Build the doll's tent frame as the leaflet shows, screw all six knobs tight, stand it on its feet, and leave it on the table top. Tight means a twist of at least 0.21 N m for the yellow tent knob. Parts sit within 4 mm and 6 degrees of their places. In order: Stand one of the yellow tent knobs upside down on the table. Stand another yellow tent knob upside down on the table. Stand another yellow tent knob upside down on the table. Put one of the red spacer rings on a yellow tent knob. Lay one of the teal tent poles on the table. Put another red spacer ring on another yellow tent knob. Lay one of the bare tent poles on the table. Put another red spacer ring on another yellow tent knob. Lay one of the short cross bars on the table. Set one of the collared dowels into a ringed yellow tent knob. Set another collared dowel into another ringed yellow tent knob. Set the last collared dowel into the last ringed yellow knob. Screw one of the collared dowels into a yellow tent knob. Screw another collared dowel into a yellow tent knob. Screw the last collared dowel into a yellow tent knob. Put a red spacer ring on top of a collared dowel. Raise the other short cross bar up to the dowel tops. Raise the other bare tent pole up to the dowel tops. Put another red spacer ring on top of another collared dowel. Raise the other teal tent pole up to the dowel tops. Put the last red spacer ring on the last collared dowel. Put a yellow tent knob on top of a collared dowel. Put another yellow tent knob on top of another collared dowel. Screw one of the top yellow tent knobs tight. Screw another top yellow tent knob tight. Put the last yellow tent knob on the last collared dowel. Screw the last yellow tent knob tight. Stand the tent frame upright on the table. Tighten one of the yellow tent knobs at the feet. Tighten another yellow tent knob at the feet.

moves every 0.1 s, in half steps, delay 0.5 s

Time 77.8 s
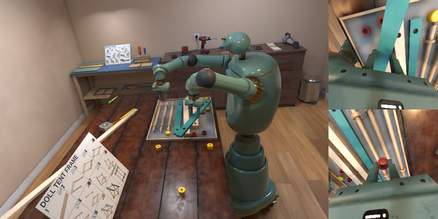C529 R478666598500600501404500526027e535611641 L528677549501600499414501551037e538588486

B500519500
B501527500
B501535500
B501542499
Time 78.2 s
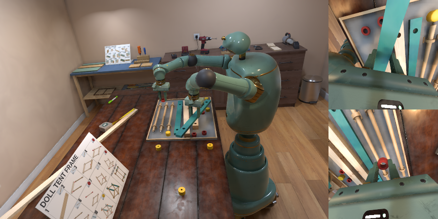C529 R478666598500600501404500526027e535611641 L528677549500600499414501551037e538588486

B500547499
B500551500
B501555500
B501558500
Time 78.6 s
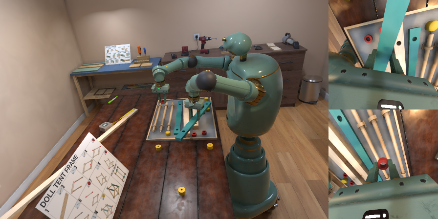C529 R477666589500600501404500526027e534611634 L527677539500600499414501551037e537588479

B501560500
B501560500
B501559500
B501558500
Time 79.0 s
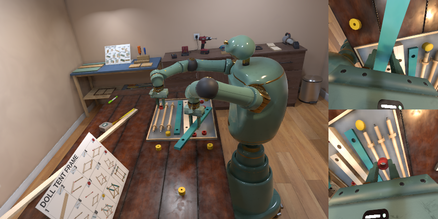C529 R475666569500600501404500527027e533611615 L525677519500600499414501551037e535588459

B500553500
B500550500
B501544500
B501538499
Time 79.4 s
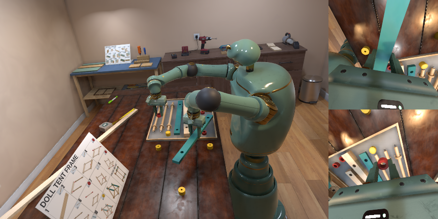C529 R471666543500600501404500527027e530611590 L522677494500600499414501551037e532588434

B500530500
B500523500
B500515500
B500507500
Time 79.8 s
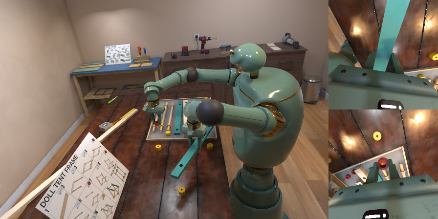C529 R469666521500600502404500527027e527611567 L520677471500600499414501551037e530588411

hold
hold
L502498501
hold
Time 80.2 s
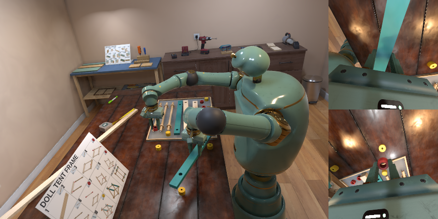C529 R468666509500600502404500527027e526611553 L518677459500600499414501551037e528588398

hold
hold
hold
hold
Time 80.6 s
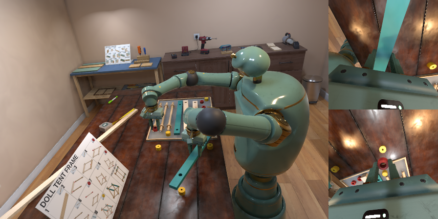C529 R468666509500600501404500527027e526611551 L518677459500600499414501551037e528588396

hold
hold
hold
hold
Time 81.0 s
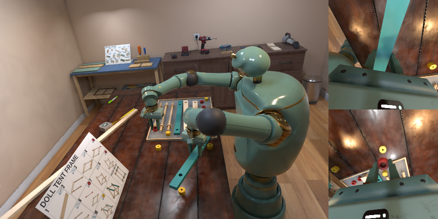C529 R468666509500600501404500527027e526611551 L518677459500600499414501551037e528588396

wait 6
R501526498
R501556496 L502502499
R500584494 L498526494
R498598494 L496552487
R499588496 L497564488
R501566498 L498560494
R502542499 L502544499
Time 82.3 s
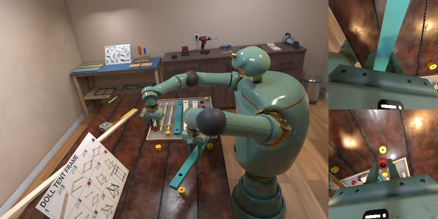C529 R468668509500600501404500527027e525612552 L518677459500600499414501551037e528588396

R502528501 L504530501
R501514502 L502514499
R500506500501500502513 L502504499500500500511
hold
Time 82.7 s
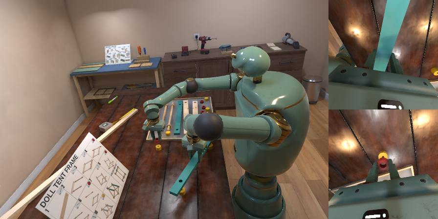C529 R468687507501600502404500527027e524623550 L517686457501600499414501551037e525594396

R502498499
hold
hold
hold
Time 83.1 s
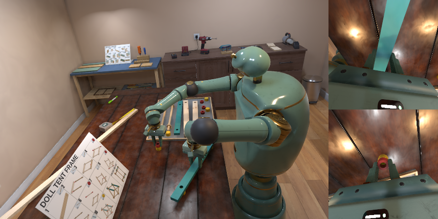C529 R468694507500600501404500527027e525627550 L518693457500600499414501551037e522598398

R502466501 L500468500
R506436507 L497440503500504500500
R533434534500502500500 L487440520500532500500
R561454568500504500500 L474456541500562500500e499470540
R576474593499504498500 L460474559498584501500e487482558
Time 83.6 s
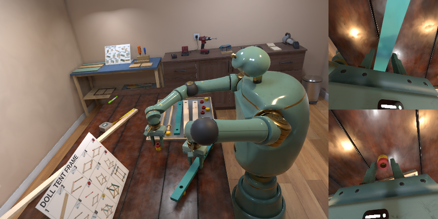C529 R468694507500600502404499526040e525627550 L518693457500600499414501551048e522598398

R584486599499504498500 L456486566498592501500e480500562
R587490596499504498500 L456494564500596500500e480508562
R587490596499504498500 L455494562502598499500e483508559
R588492598499504498500 L455492562502598501500
